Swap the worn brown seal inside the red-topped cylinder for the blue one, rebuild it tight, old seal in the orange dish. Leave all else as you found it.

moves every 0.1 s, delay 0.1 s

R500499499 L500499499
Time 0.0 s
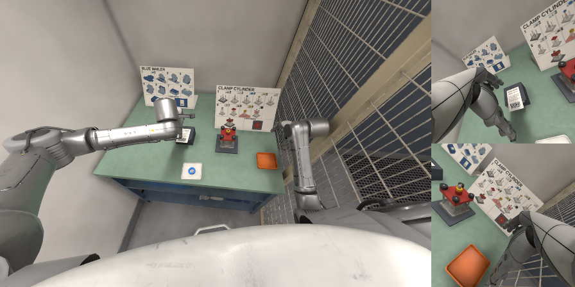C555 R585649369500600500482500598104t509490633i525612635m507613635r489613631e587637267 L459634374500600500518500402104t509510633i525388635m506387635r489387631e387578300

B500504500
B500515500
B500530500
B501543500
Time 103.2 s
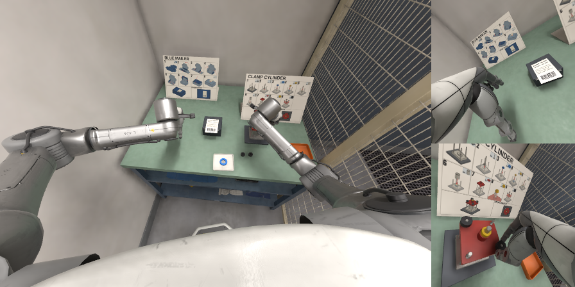C555 R576651393500600500567500575009t516533633i516569634m507547576r489543567e599621297 L459634374500600500518500402104t509510633i525388635m506387635r489387631e388578300

R500499499500442501500t501520494i503483494m500500497r500501497
R500499499500442502500t501519494m500500497r500501497
R500498499500443502500t501519494i503482494m500500497r500501497
R500499499500444502500t501519494m500500497
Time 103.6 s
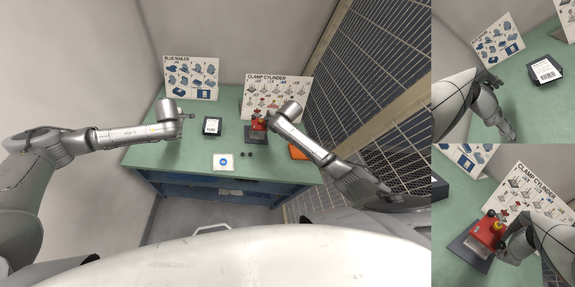C555 R576651394501600499480501598008t516534634i517569634m507547572r489544563e626604292 L458633374500600500518500402104t509510633i525388635m506387635r489387631e387578300

R500499499500445502500t501516495i502485495r500501499
R500498499500454502500t500507498i500494498m500500501
R500498499500465501500t500499500i500501500r500500501
R499498499500479501500r500499501
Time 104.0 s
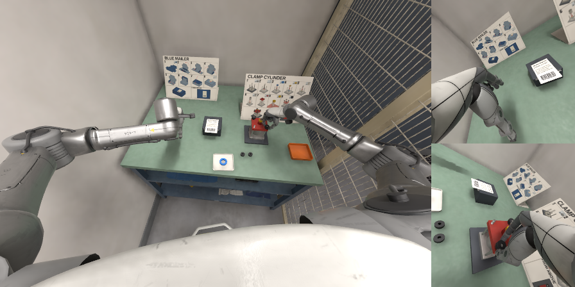C555 R576651394501600500424501565009t516533634i516570634m507547570r489545561e632590299 L458633374500600500518500402104t509510633i525388635m506387635r489387631e387578300

R499498500499491501500t500499500
R499498499t500499500i500501500
Rt500499500
Rt500499500
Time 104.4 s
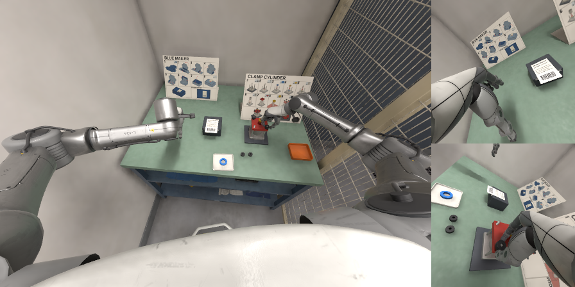C555 R576651394500600500413500550012t515532634i517572635m507547571r489544562e631587302 L458633374500600500518500402104t509510633i525388635m506387635r489387631e387578300

hold
hold
R498498499t500497500i500501500m500500504r500499504
Rm500500506r500499506
Ri500501501m500500503r500499506
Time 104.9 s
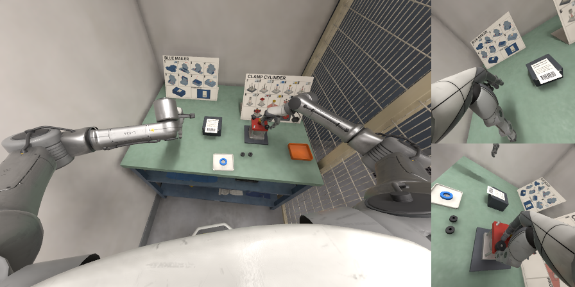C555 R576651394500600499413500550014t515529634i517573635m507547573r489544565e630587302 L458633374500600500518500402104t509510633i525388635m506387635r489387631e387578300

Rm500500502r500500504
Rt500499500m500500502r500500503
R499498499501504500500
R499498499501515500500t500499501m499500502
